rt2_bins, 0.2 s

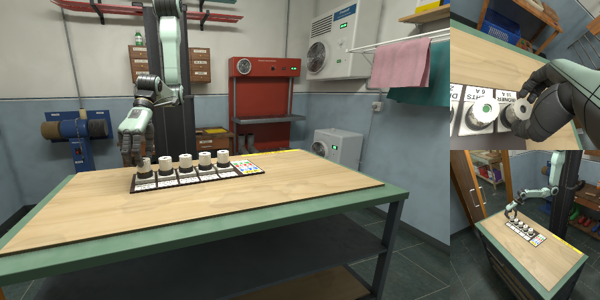R 534 -164 93, 0 0 -100, 87 -50 0, 46, tips 19 24 148, 31 88 150, 8 89 150, -14 49 80. Base. Camera 1236 -121 300, -91 31 -27, 32 95 -2

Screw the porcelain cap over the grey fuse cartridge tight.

0 128 128 128 128 129 171 154 128 128 128 128 128 128 128 128 128 128 128 128 128 128 128
